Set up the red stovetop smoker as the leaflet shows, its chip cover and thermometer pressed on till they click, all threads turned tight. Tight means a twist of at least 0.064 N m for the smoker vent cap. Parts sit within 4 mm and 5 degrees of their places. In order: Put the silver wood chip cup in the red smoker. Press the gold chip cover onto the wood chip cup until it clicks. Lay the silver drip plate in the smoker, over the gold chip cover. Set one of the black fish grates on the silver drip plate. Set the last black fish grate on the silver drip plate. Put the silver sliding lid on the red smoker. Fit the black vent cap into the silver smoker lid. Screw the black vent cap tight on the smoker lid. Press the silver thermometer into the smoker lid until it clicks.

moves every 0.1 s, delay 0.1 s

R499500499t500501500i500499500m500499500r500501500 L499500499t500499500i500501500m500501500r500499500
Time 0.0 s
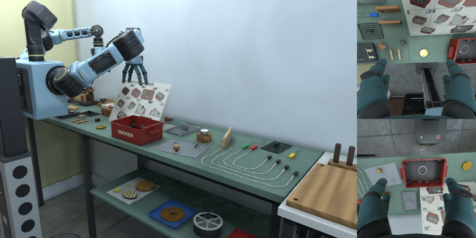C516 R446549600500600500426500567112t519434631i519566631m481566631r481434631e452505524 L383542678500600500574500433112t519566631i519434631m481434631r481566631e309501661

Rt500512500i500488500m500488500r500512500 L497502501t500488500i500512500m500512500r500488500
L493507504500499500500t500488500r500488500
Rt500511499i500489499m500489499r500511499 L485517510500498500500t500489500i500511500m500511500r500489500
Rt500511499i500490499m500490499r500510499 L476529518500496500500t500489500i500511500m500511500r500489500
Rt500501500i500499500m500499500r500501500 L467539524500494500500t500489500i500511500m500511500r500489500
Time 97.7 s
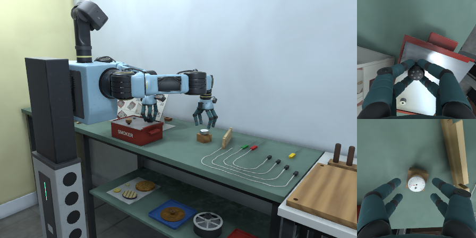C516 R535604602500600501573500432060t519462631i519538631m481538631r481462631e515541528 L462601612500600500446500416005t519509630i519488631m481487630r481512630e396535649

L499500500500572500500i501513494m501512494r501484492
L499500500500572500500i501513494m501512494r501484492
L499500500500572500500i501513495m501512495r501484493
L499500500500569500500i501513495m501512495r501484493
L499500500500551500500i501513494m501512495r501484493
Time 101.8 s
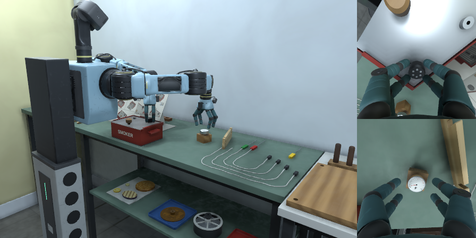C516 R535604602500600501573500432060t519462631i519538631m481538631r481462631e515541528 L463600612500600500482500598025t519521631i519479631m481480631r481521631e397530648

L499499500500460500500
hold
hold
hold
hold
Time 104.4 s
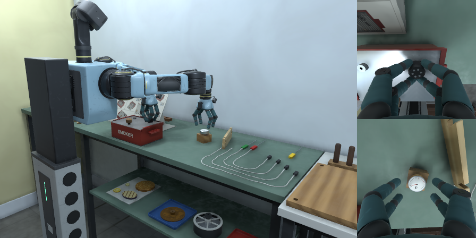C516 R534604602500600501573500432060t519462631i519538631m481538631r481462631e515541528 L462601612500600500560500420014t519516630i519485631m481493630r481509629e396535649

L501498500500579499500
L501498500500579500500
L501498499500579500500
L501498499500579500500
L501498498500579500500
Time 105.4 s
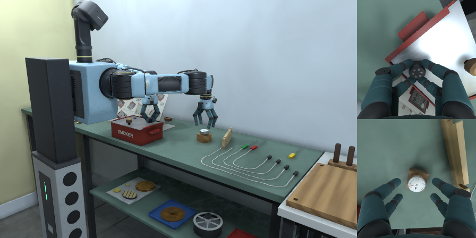C516 R535604602500600500573500432060t519462631i519538631m481538631r481462631e515541528 L463601613500600500401500490014t519516630i519486630m481494629r481509629e396537649

L499499499
hold
L499498500500503500500
hold
hold
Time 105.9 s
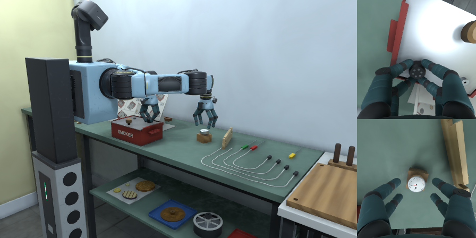C516 R535604602500600501573500432060t519462631i519538631m481538631r481462631e515541528 L463601612500600500407500537014t519516630i519486630m481494630r481509629e396538649

hold
hold
hold
L498498499
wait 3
L499499500500498500500t499493498i500513495m500507497r500493497
L499499500500493500500t500498499i500505498m500502499r500498499
L499499499500476500500t500501500i500499500m500499500r500501500e501495499
L498498499500456500500t500503500i500497500m500497500r500503500
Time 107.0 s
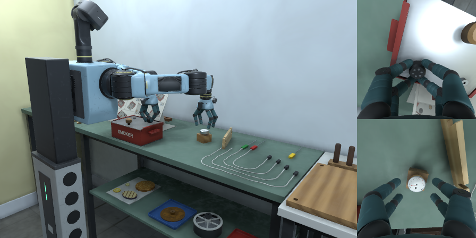C516 R535604602500600501573500432060t519462631i519538631m481538631r481462631e515541528 L463601612500600500405500530017t519518630i519485631m481493630r481510629e396537649

L498498499500439500500t500503500i500496500m500497500r500503500
L498498499500430500500
L499499499500427500500m500498500r500502500
L499499499500426500500
L499499499500426500500
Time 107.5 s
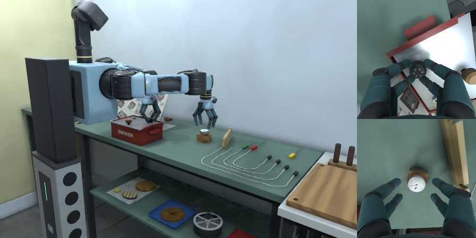C516 R535604602500600500573500432060t519462631i519538631m481538631r481462631e515541528 L463600612500600500413500450023t519521630i519481631m481490630r481514630e396536649

L499499499500426499500
L499499499500426499500r500499499
L500499499500425499500t500498500
L501500499500425500500t500497500r500498499e501495499
L501500499500425500500m500501499
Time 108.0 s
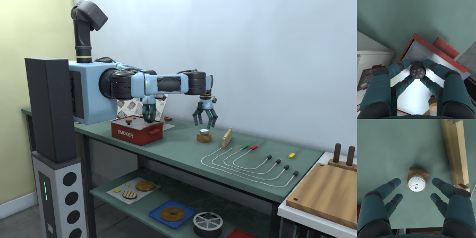C516 R534604602500600500573500432060t519462631i519538631m481538631r481462631e515541528 L462600612500600500509500400022t519519630i519481631m481488630r481515629e396535649

L500500499500426500500r500498499
L500499500500426500500
L500499500500426499500
L500499500500425499500m500503499
L500500500500425500500
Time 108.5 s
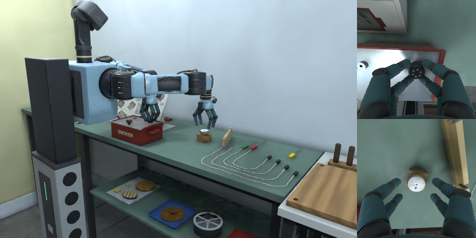C516 R535604602500600501573500432060t519462631i519538631m481538631r481462631e515541528 L463600612500600500585500448021t519518630i519481631m481488630r481514629e396534649

L499500500500425500500
L499500500500426500500m500504499e501496499
L499500500500426500500
L499500501500426500500m500504499r500498500
L499500501500425500500m500504499
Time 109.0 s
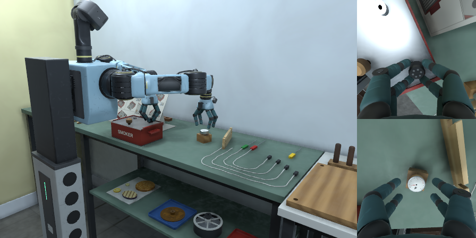C516 R535604602500600501573500432060t519462631i519538631m481538631r481462631e515541528 L463600612500600500588500548021t519518630i519481631m481488630r481514629e396533649

L499499501500425500500
L498500501500425500500e501493498
R498499500 L498500501500426500500m500505499
L498500500500426500500
L498499500500426500500m500504498
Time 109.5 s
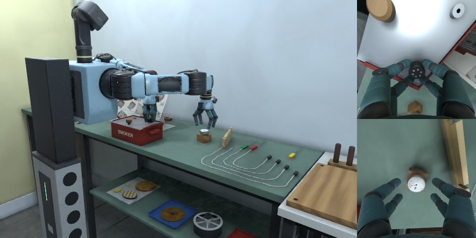C516 R535604602500600501573500432060t519462631i519538631m481538631r481462631e515541528 L463600612500600500503500600021t519518630i519481631m481489630r481513629e397530648

L498500500500429500500m500504498r500499500
L498500500500448500500
Lt500499499
L498499499m500503499
Lm500502499
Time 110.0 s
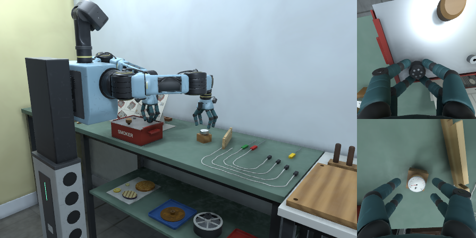C516 R535604602500600501573500432060t519462631i519538631m481538631r481462631e515541528 L463600612500600500434499575021t519518630i519481631m481490630r481513629e397528648

hold
L498499499500500499500
hold
Lm500502499
hold
L499500500t499503501i500504500m500503501r500499501
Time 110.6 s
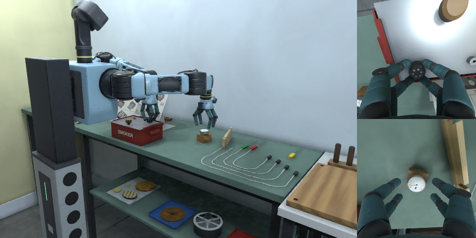C516 R535604602500600501573500432060t519462631i519538631m481538631r481462631e515541528 L463600612500600500433500574021t519518630i519481631m481490630r481513629e397528648

L499500500500502500500m500502501
L499500500500503500500m500503501r500498501
L498499500500505500500i500499501m500504501r500497501
L498499500500518500500i500499500m500505500r500501500
L498500500500540500500t500498500i500505499m500504498r500497499
L498500500500561500500t500494499i500512496m500509495r500491496
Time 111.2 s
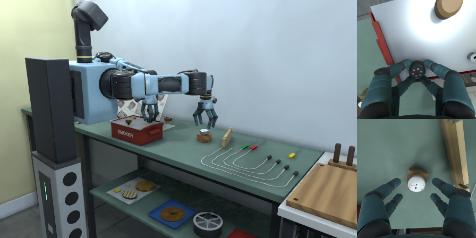C516 R535604602500600501573500432060t519462631i519538631m481538631r481462631e515541528 L463600612500600500442500581022t518521631i519482631m481493632r481513631e397529648

L498500500500574500500t500490497i500517493m500514492r500485493
L498499500500578500500i500516493
L498499500500579500500t500491497i500517493m500514493r500488495
L498499501501579500500e501503500
L498499501501579500500
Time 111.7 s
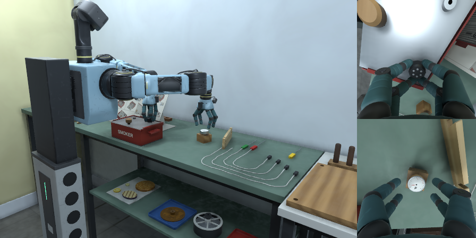C516 R535604602500600501573500432060t519462631i519538631m481538631r481462631e515541528 L463601612500600500548500588016t519517630i519486630m481496630r481508629e396532648

L498499501501580500500r500487494
L499499501500580500500
L500499502500580499500
L500499502500579499500
L500499501500579499500
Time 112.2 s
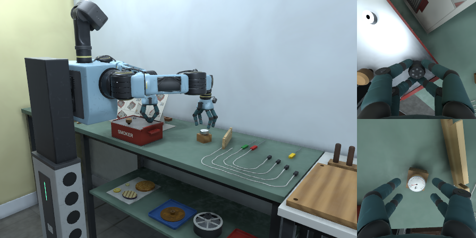C516 R534604602500600501573500432060t519462631i519538631m481538631r481462631e515541528 L462601612500600500600500495015t519517630i519485631m481495630r481508629e396534649

L501499501500579500500
L501499501500580500500e500500500
L501499501500580499500
L501498501500580499500
L501498500500579499500
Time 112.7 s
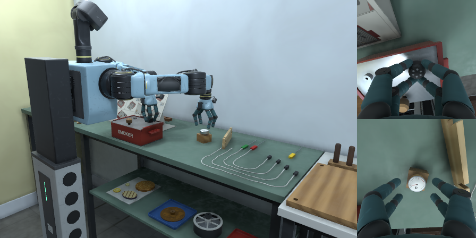C516 R534604602500600501573500432060t519462631i519538631m481538631r481462631e515541528 L462601612500600500540500408015t519517630i519486631m481496630r481508629e396535649

L501498500500579499500
L501498499500579499500
L501498499500580500500
L501498498500580500500
L501498498500580500500
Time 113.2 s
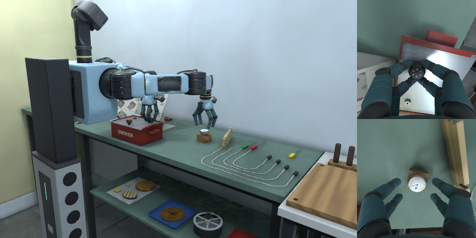C516 R534604603500600500573500432060t519462631i519538631m481538631r481462631e515541528 L462601613500600500436500423015t519517630i519485631m481496630r481508629e396536649

L500498497500579499500e502501499
L500498497500579499500
L500499497500579500500
L500499498500566500500
L499499499500543500500
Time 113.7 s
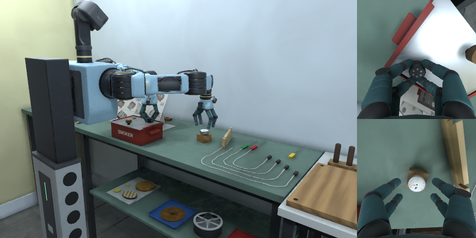C516 R535604602500600501573500432060t519462631i519538631m481538631r481462631e515541528 L463601612500600500402500521015t519517630i519486631m481496630r481508629e396537649

hold
hold
Lt500496499i501511496m500508496r500493497
hold
Lt500497499i500509497m500506497r500494498
L499499500500498500500t500498499i500503499m500502499r500498499
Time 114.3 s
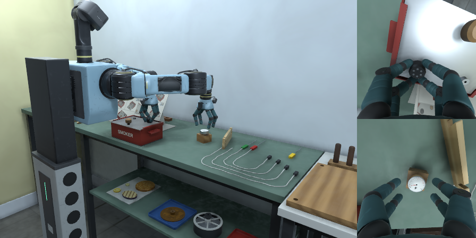C516 R535604602500600501573500432060t519462631i519538631m481538631r481462631e515541528 L463601612500600500407500538016t519518630i519486631m481496630r481508630e396537649

L499499500500494500500t500501500i500499500m500499500r500501500
L499499500500476500500t500502500i500497500m500497500r500503500
L499499500500457500500t500504500i500496500m500496500r500504500
L499499499500440500500t500503500
L499499499500432500500m500497500e501496499
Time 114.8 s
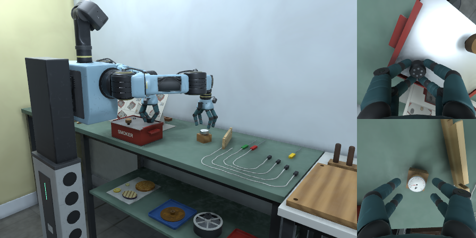C516 R535604602500600501573500432060t519462631i519538631m481538631r481462631e515541528 L463601612500600500400500500025t519522631i519481631m481492630r481512630e396537649

L498499499500429500500m500499500r500502500
L498499499500428500500
L499499499500427500500
L499500499500427500500t500499500
L500500499500427500500t500496500
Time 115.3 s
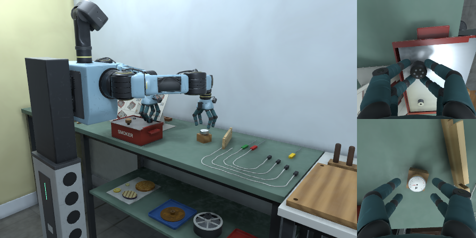C516 R534604602500600500573500432060t519462631i519538631m481538631r481462631e515541528 L462601612500600500446500416026t519522630i519481631m481491630r481515630e396536649

L500500499500427500500r500499499
L501499499500427500500r500498499
L501499500501427500500t500498499e501495499
L501499500501427500500
L501500499501427499500m500501499
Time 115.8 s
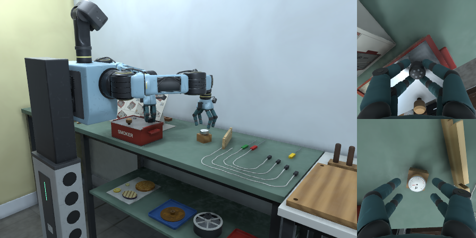C516 R534604602500600500573500432060t519462631i519538631m481538631r481462631e515541528 L462601612500600500543500410022t519518630i519481631m481490631r481514629e396535649

L500500499500427499500r500499500
L500499500500427499500m500502499r500499500
L500499501500427500500r500499500
L500499501500431500500m500503499
L500500501500450500500
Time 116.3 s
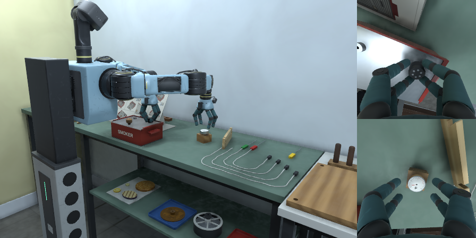C516 R535604602500600501573500432060t519462631i519538631m481538631r481462631e515541528 L463601612500600500599500489021t519518630i519481631m481489630r481513629e396534649

L499500501500472500500
Lm500504499
hold
hold
hold
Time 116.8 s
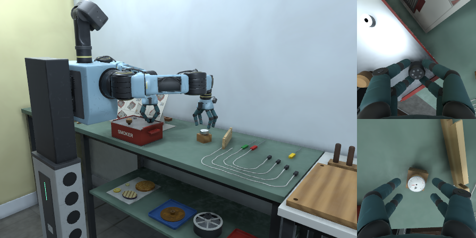C516 R535604602500600501573500432060t519462631i519538631m481538631r481462631e515541528 L463601612500600500599500514021t519518630i519481631m481490630r481513630e396534649

L499500501500501500500t500498502i500505500m500499501r500498502
L499500501500503500500
L499500501500505500500t500497501i500505500m500499500
L498500501501510500500t500499499i500502499m500502499r500499499e501496499
L498500501501526500500t500496498i500508497m500509497r500493497
L498500501501545500500t500492497i500514495m500515494r500487494
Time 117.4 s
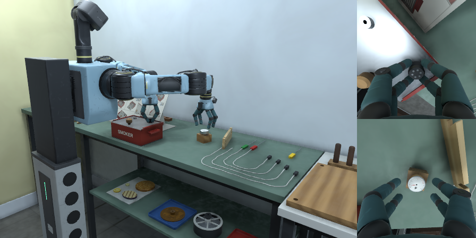C516 R535604602500600501573500432060t519462631i519538631m481538631r481462631e515541528 L463601612500600500600500510016t519516631i519484632m481488631r481512631e396534649

L499500501500560500500t499490496i500516493m500517492r500484492
L499499501500567500500m500515493r500485493
L499499501500570500500
L499499501500568499500
L499499501500558499500t500492497
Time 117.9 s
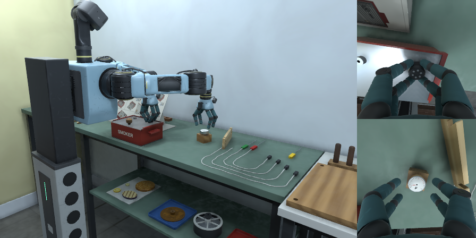C516 R534604602500600501573500432060t519462631i519538631m481538631r481462631e515541528 L462601612500600500573500432011t519514630i519487630m481491630r481510630e396535649

L500499500500546499500
L500499500500537500500
L500499500500533500500
L500498500500531500500
L500498500500531500500
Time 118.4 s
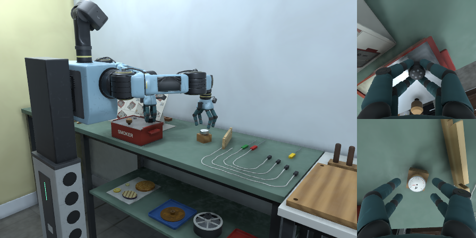C516 R534604602500600501573500432060t519462631i519538631m481538631r481462631e515541528 L462601612500600500525500403011t519514630i519487630m481491630r481510630e396536649

L500498499500531500500
L500498499500531500500
L500498499500531499500
L499498499500531499500
L499498499500531499500
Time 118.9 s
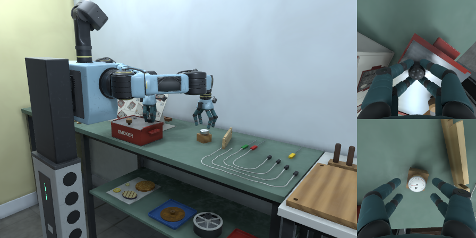C516 R534604602500600500573500432060t519462631i519538631m481538631r481462631e515541528 L462601612500600500479500402011t519514630i519487630m481491630r481510630e396536649

L499498499500531500500
L500498499500530500500e501497499
L499499499500530500500
L499499499500530500500
L499499499500530500500
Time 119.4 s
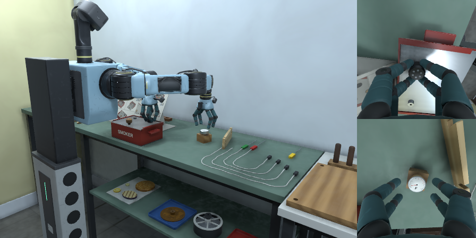C516 R534604602500600500573500432060t519462631i519538631m481538631r481462631e515541528 L463601612500600500444500417011t519514630i519487630m481492630r481510630e396536649

L499499499500530500500t499493497i500512495m500512494r500488494
L499498499500530500500t499496499i500508497m500509496r500491497
L499498499500530500500t499495498i500509496m500510495r500490496
L499498499500530500500i500509497m500509496r500491496
L499499499500530500500r500490496
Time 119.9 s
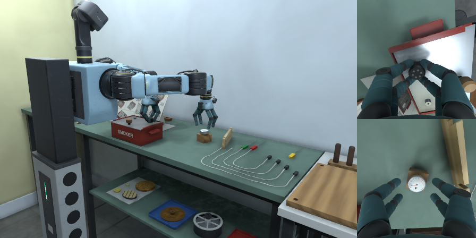C516 R535604602500600501573500432060t519462631i519538631m481538631r481462631e515541528 L463601612500600500413500451012t519514630i519487630m481491630r481511631e396536649

L499499499500530500500
L499499499500531500500
L499499499500531499500
L499499499500530499500
L499499500500530500500
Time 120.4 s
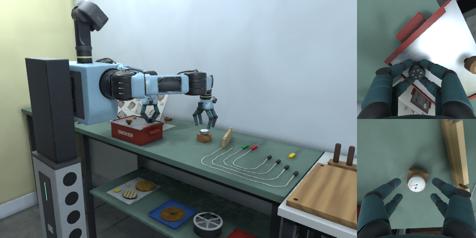C516 R535604602500600501573500432060t519462631i519538631m481538631r481462631e515541528 L463601612500600500401500488012t519514630i519487631m481491630r481511631e396537649

L499499500500530500500
L499499500500528500500
L498498499500520500500
L498498499500511500500
hold
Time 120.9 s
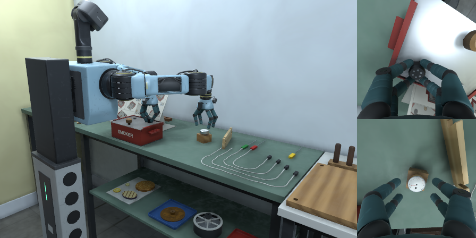C516 R535604602500600501573500432060t519462631i519538631m481538631r481462631e515541528 L463601612500600500404500529012t519514630i519486631m481491630r481511630e396538649

hold
hold
L499499500500499500500t500496499i500507497m500507497r500493497
L499499500500493500500t500499500i500502499m500502499r500498499
L499499500500474500500t500501500i500499500m500499500r500501500
L498499500500453500500t500503500i500497500m500497500r500503500e500497500
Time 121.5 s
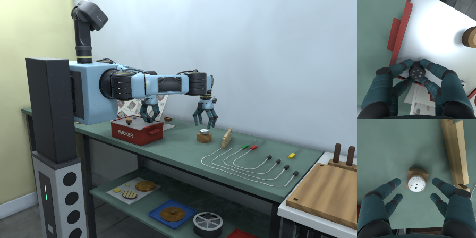C516 R535604602500600501573500432060t519462631i519538631m481538631r481462631e515541528 L463601612500600500404500529013t519515630i519486631m481491630r481511631e396538649

L498499500500435500500t500505500i500495500m500495500r500505500
L498499500500427500500m500496500
L499500500500423500500
L499500500500422500500t500498500
L499500500500421500500t500499500i500499500m500495500r500503500e501496499
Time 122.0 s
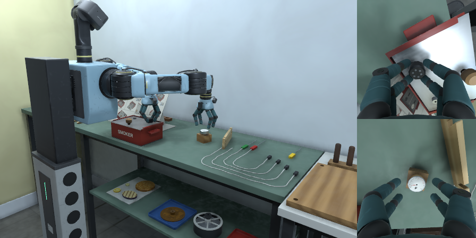C516 R535604602500600501573500432060t519462631i519538631m481538631r481462631e515541528 L463601612500600500419500441023t519520631i519481631m481485631r481517631e396537649

L499500500500421499500r500503500
L499500500501421499500r500503500
L498499499500425500500
L498500499500446500500
L498499500500470500500
